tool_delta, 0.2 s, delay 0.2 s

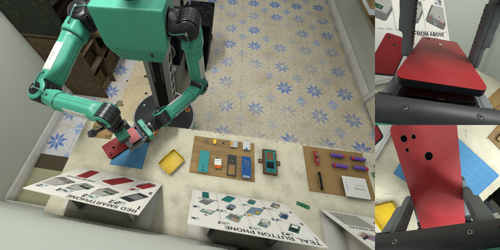R -299 790 365, 1 100 0, -63 0 78, 77. L -302 829 364, -77 0 -63, -63 0 77, 75. Base. Camera 1751, -1 88 48, 100 2 0

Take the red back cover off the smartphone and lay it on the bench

R499500491500500500483 L501500500500500500485 B500500500
